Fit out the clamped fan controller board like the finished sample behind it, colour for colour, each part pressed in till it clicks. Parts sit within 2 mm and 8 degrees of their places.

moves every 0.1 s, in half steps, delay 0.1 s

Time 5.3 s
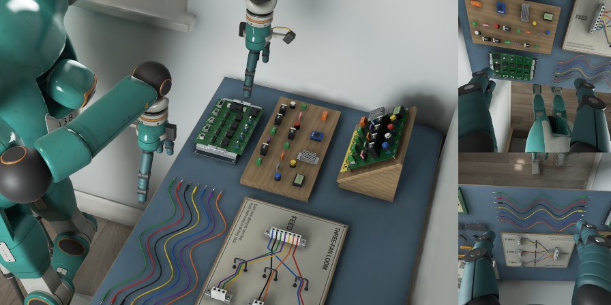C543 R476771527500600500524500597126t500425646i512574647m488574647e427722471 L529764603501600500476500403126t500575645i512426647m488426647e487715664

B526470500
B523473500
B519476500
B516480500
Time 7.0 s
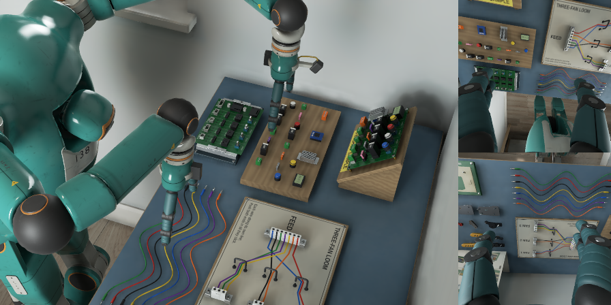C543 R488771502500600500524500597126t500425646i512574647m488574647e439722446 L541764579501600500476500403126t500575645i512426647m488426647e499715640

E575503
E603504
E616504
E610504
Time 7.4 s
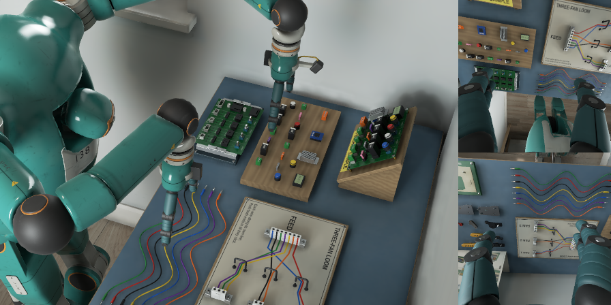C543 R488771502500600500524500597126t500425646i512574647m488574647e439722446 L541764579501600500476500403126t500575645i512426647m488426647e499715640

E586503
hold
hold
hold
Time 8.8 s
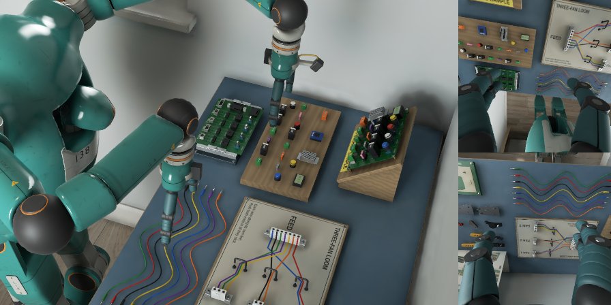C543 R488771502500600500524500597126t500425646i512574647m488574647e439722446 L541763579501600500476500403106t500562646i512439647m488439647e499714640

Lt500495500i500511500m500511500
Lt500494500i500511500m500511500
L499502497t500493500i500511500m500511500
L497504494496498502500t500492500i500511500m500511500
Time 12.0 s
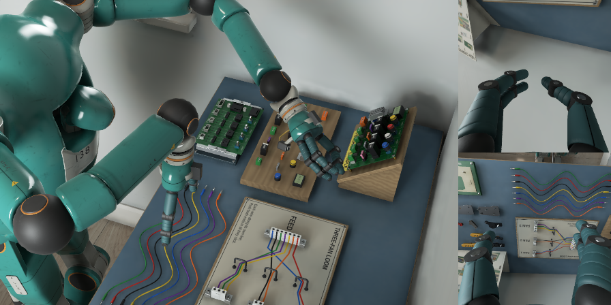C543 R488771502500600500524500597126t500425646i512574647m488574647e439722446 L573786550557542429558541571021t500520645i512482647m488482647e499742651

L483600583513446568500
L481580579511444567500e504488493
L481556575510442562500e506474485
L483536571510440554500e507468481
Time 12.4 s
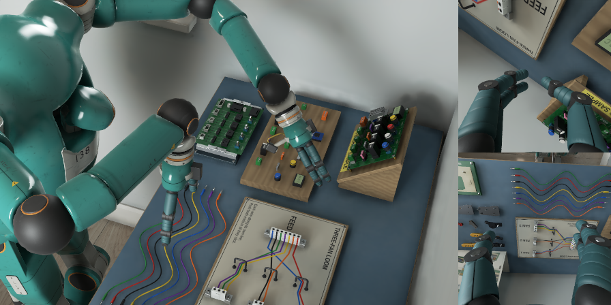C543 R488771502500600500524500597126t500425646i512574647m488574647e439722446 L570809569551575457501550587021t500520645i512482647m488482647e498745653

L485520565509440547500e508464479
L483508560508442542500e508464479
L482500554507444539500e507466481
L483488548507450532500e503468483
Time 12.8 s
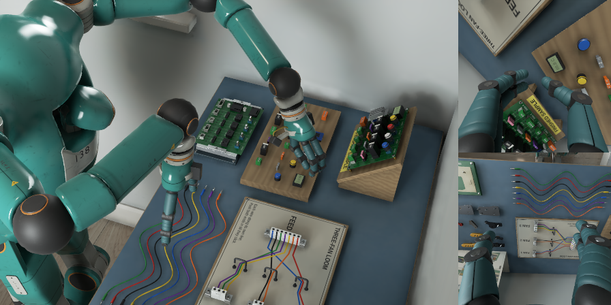C543 R488772502500600500524500597126t500425646i512574647m488574647e439722446 L565815584533592481447535577021t500520645i512482647m488482647e500738649

L481488540506454529500e503472483
L482482531506458525500e502474485
L482486527506464522500e503480488
L485482521504470516500e501480491
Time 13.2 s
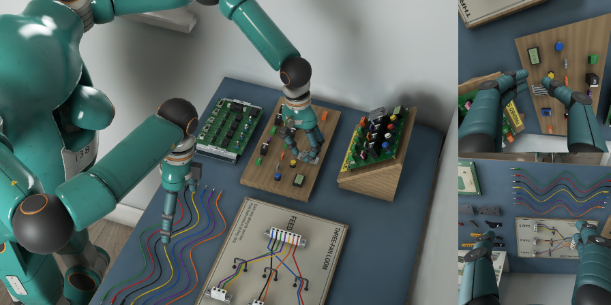C543 R488771502500600500524500597126t500425646i512574647m488574647e439722446 L561812593516598493417517554021t500520645i512482647m488482647e500731646

L488484516504476514500e500484493
L490488513503482511500e500488493
L493494508502488508500
L498494503501494503500
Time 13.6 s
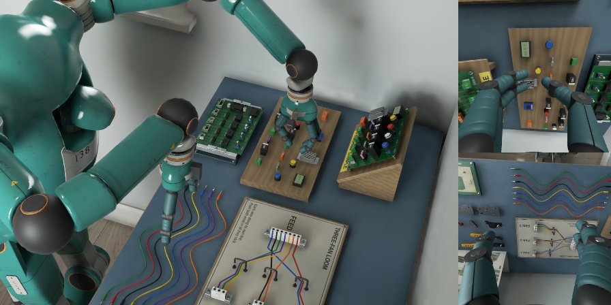C543 R488771502500600500524500597126t500425646i512574647m488574647e439722446 L558809598506600498407506537021t500520645i512482647m488482647e500728644

hold
hold
hold
L499504502
L500510504500498500500
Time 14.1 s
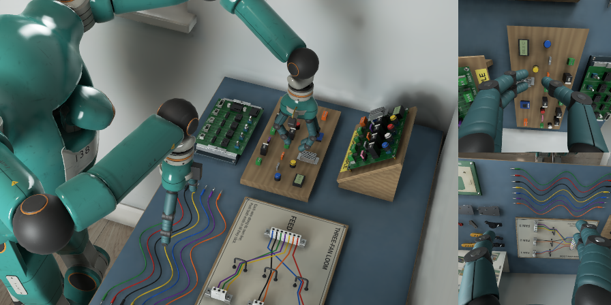C543 R488771502500600500524500597126t500425646i512574647m488574647e439722446 L557809598504600498406505535021t500520645i512482647m488482647e500727644

L500526507
L500540507
L500548504
L500544504
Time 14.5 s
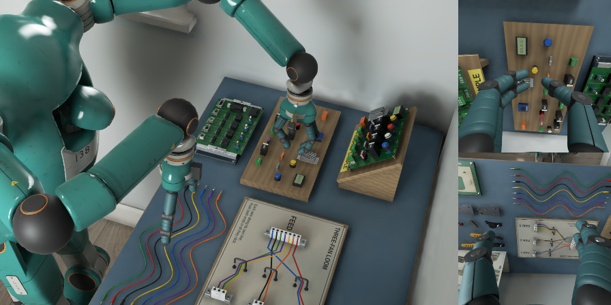C543 R488771502500600500524500597126t500425646i512574647m488574647e439722446 L557814599504600498406505534021t500520645i512482647m488482647e500730645

L500534504
L501524503
L500512500
hold
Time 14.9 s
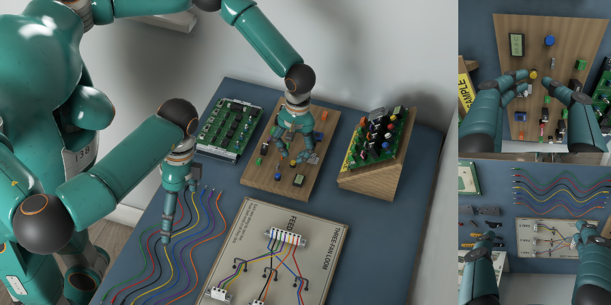C543 R488771502500600500524500597126t500425646i512574647m488574647e439722446 L557822600504600498406505534021t500520645i512482647m488482647e501735644

hold
hold
L502512501
L502524501e502510492
L500526500500498500500e502510492
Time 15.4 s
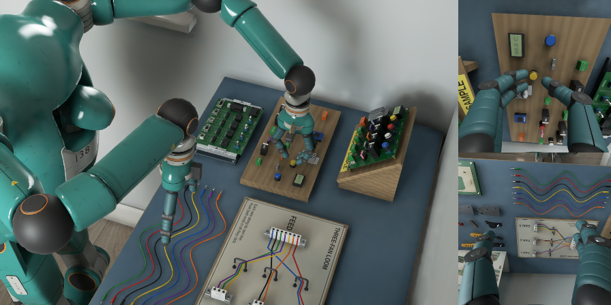C543 R488771502500600500524500597126t500425646i512574647m488574647e439722446 L557823600505600498406505534021t500520645i512482647m488482647e501736644

L500516500t500496500i500504500m500504500
L500508500t500495500i500505500m500505500
Lt500495500i500505500m500505500
Lt500495500i500505500m500505500
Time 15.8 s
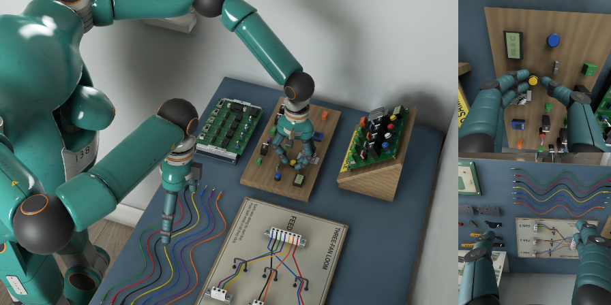C543 R488771502500600500524500597126t500425646i512574647m488574647e439722446 L558827600505600498406505533016t500517645i512484647m488484647e501737643

Lt500495500i500505500m500505500
Lt500495500i500506500m500505500
Lt500501500i500500499m500506500
Li500500499m500506500
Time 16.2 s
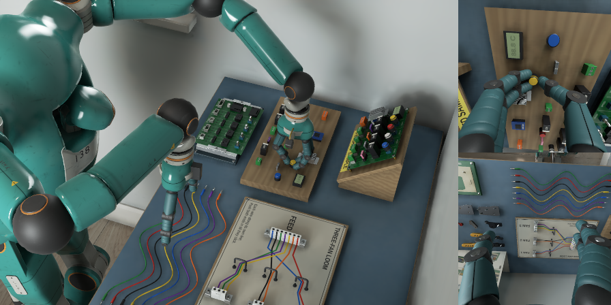C543 R488771502500600500524500597126t500425646i512574647m488574647e439722446 L558827600505600498406505533007t500513646i512488648m488490647e501737643

Lt500496498i500505498m500502499
L500498500t500491497i500508498m500502498
L499490502t500488496i500509497m500503497
L497478505t500490497i500508498m500505498
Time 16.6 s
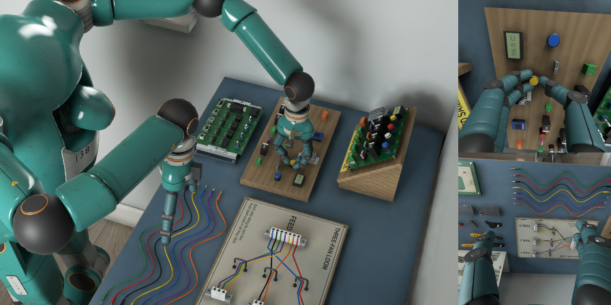C543 R488771502500600500524500597126t500425646i512574647m488574647e439722446 L557827600504600498406505533006t500513646i512489647m488492647e501737643

L487466518i500508497m500505498
L476462537i500509497
L463468559m500506497
L452476576
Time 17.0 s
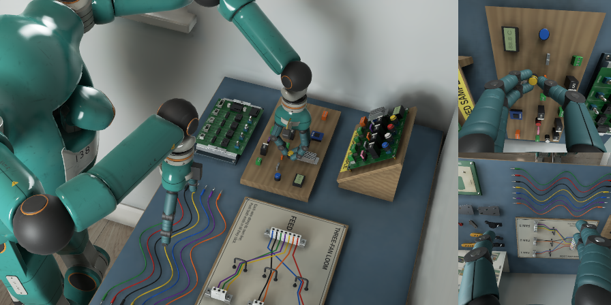C543 R488771502500600500524500597126t500425646i512574647m488574647e439722446 L555820604505600498406505533005t500512646i512488647m488491647e499732649

L446486584t500491496i500510496e461466582
L444492587m500505498e455468580
L445498586e451478575
L447502582e448486569
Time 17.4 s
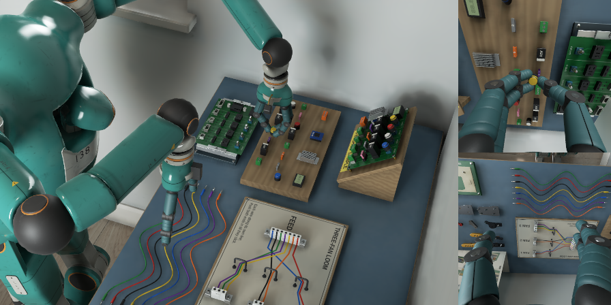C543 R488772502500600500524500597126t500425646i512574647m488574647e439722446 L543817622505600498406505533004t500512646i512488647m488492646e491725667

L452506574e453490556
L460512560
L474514540501500503500
L486510524
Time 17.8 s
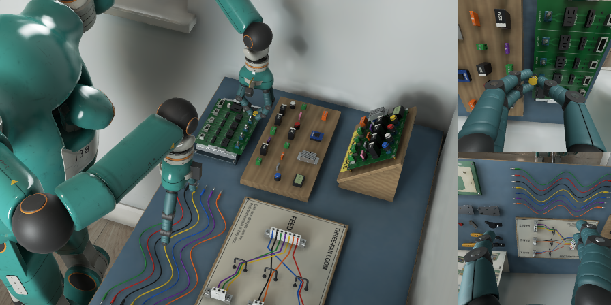C543 R488771502500600500524500597126t500425646i512574647m488574647e439722447 L533818638505600498406505533004t500512646i512488647m488492646e481722680

L494506510
hold
hold
L500500500
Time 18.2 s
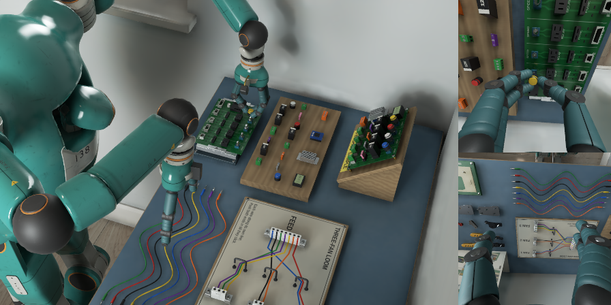C543 R488771502500600500524500597126t500425646i512574647m488574647e439722446 L531820641504600498406504533004t500512646i512488647m488492646e479722682

hold
L502504501494500503500
L502508504489502503500
L501510503492502502500
L500508500
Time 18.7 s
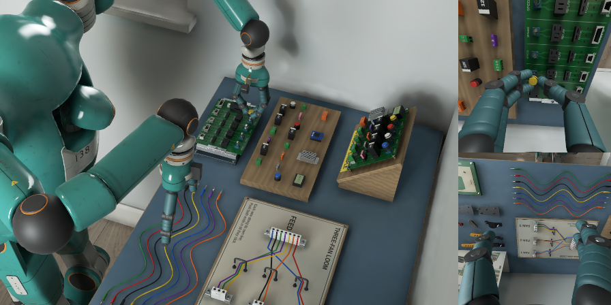C543 R488771502500600500524500597126t500425646i512574647m488574647e439722447 L531821641503600494406505534004t500512646i512488647m488492646e478723682

L501506498
L500506500
L500508500
L500508500
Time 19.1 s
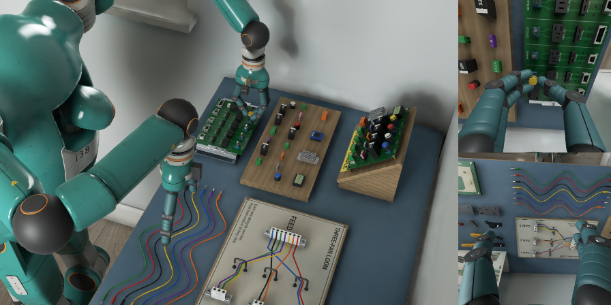C543 R488771502500600500524500597126t500425646i512574647m488574647e439722447 L531822641502600493406505534004t500512646i512488647m488492646e479724682

L500506500
L499504502
hold
hold
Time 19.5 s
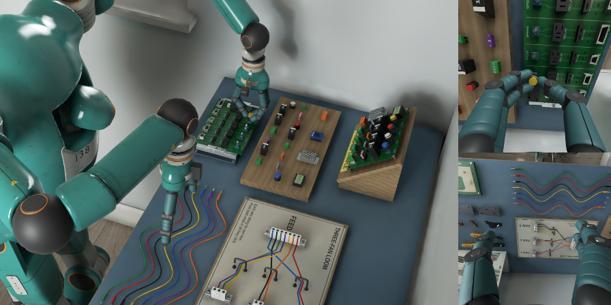C543 R488771502500600500524500597126t500425646i512574647m488574647e439722447 L531823641502600493406505534004t500512646i512488647m488492646e479725682

L500502500t500495498i500505498m500502499
Lt500501500i500501500m500501500
Lt500502500i500499500m500499500
Lt500503500i500497500m500497500
Lt500503500i500496500m500496500
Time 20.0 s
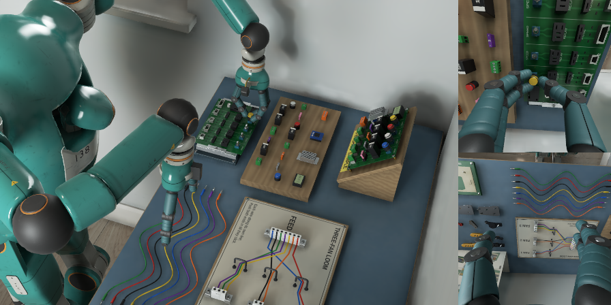C543 R488771502500600500524500597126t500425646i512574647m488574647e439722447 L531823641502600493406505534007t500514646i512487648m488491646e479725682

Lt500505500i500495500m500493500
Lt500503500i500497499m500494500
hold
Li500500499
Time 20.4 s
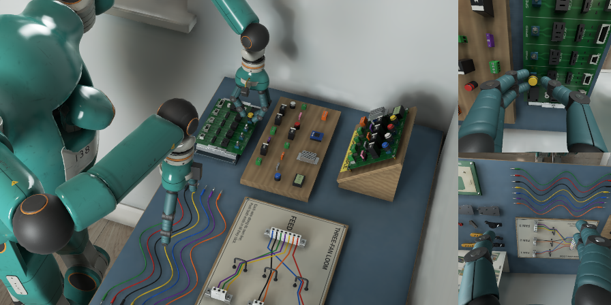C543 R488771502500600500524500597126t500425646i512574647m488574647e439722447 L531824641502600493406504534017t500518646i512483647m488485646e479725682

hold
L500494500
L500482500
L501476498t500494499i500504500m500504500
L505480496505500499500
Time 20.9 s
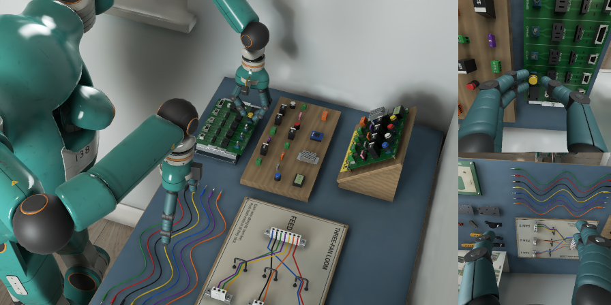C543 R488771502500600500524500597126t500425646i512574647m488574647e439722447 L531822641502600493406505534017t500518646i512483646m488483646e479724682

L508486495508500498500t500494500i500504500m500504500
L508494495505500499500t500495500i500505500m500504500
L505500499505500499500t500496500i500505500m500504500
L503502499503500499500t500495500i500505500m500504500
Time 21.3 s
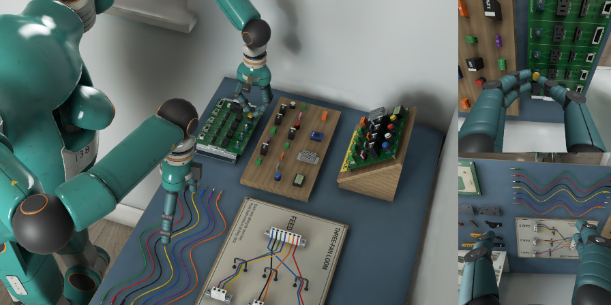C543 R488771502500600500524500597126t500425646i512574647m488574647e439722447 L533819640503600497406504534007t500511645i512487646m488488646e479723681

Lt500495500i500505500m500505500
L500506500i500505500m500505500
L500510500i500504500m500505500
L497514501t500498499i500502499m500502499
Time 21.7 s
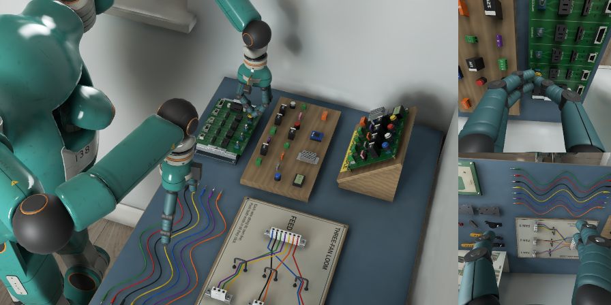C543 R488771502500600500524500597126t500425646i512574647m488574647e439722447 L533819640504600498406504534000t500506645i512493647m488493647e480723681

L496518502t500494497i500504498m500504498
L494524503t500491496i500507497m500506497
L495526504t500491497i500508497m500507497
L498528503
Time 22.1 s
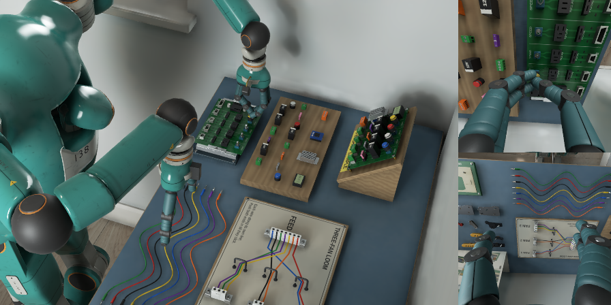C543 R487771502500600500524500597126t500425646i512574647m488574647e439722447 L532820640504600498406505534000t500502643i512494646m488495646e480724681

hold
hold
hold
hold
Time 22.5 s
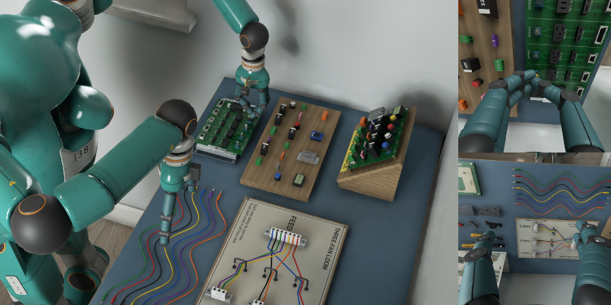C543 R487772502500600500524500597126t500425646i512574647m488574647e439722447 L532821641504600498406505534000t500501643i512494647m488495646e480724681

hold
L499520502
L499510502
L501496503
L501482503e495484501
L501472503t500495497
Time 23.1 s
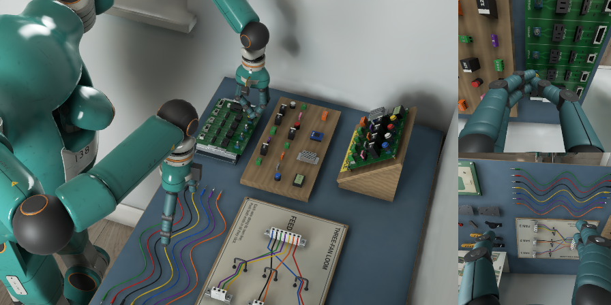C543 R488772502500600500524500597126t500425646i512574647m488574647e439722446 L532820641503600498406504534000t500501644i512494647m488495646e479723682

L498474499t500496498i500506497m500506498
L498488499
Lt500494497i500507497
Lt500495497i500506497
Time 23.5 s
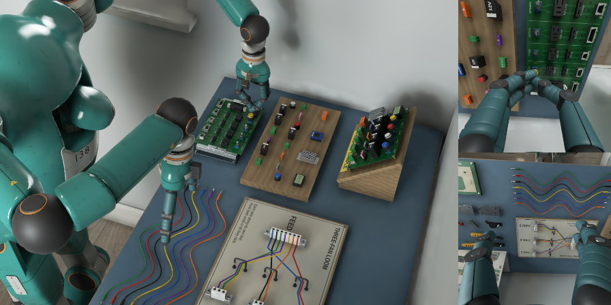C543 R488771502500600500524500597126t500425646i512574647m488574647e439721446 L532815641504600498406504534000t500502644i512495646m488495646e478721682

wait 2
Lt500497499i500504499m500503499
Lt500508504i500492503m500492503
Lt500533509i500473507m500474507
Lt500552507i500447504m500447504
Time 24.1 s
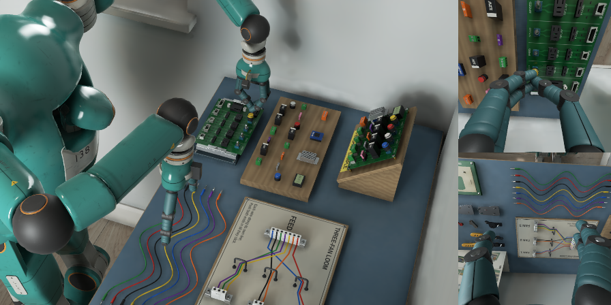C543 R488771502500600500524500597126t500425646i512574647m488574647e439722446 L532815641504600498406504534000t500503645i512495647m488494647e478721682

Lt500558500i500445500m500445500
Lt500539496i500460496m500460496
Lt500525493i500475494m500476494
Lt500514495i500486495m500487495
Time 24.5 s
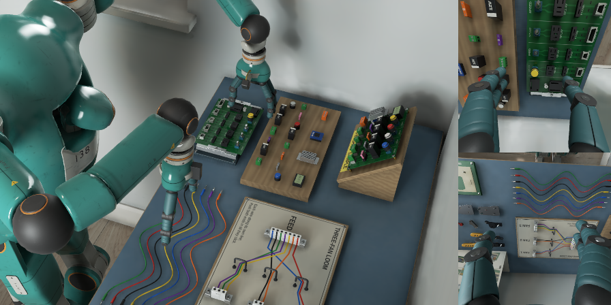C543 R488771502500600500524500597126t500425646i512574647m488574647e439722446 L532816641504600498406504534105t500562650i512440651m488439651e478721682

Lt500509496i500492497m500492497
Lt500505498
Lt500496500i500504500m500504500
Lt500487500i500511500m500512500
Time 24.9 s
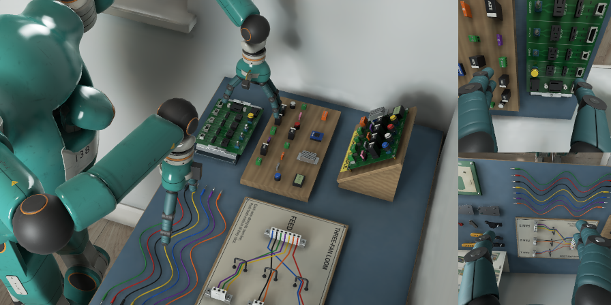C543 R488771502500600500524500597126t500425646i512574647m488574647e439722446 L532816641504600498406504534126t500575645i512427647m488427647e478721682

L501500498i500511500
L501498498t500490499i500510499m500510499
L502498497t500493499i500510499m500510499
L502498497t500494500i500511500m500511500
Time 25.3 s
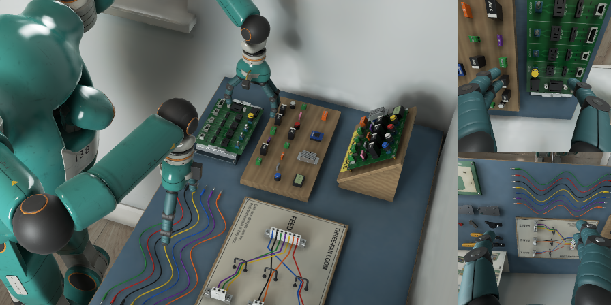C543 R488771502500600500524500597126t500425646i512574647m488574647e439722446 L532815641504600498406504534106t500562646i512439647m488439647e478721682

L503500495t500495500i500512500m500512500
L504502493t500494500i500512498m500512497
L504502493t500493500i500512495m500512494
L505502491t500492500i500512488m500513487
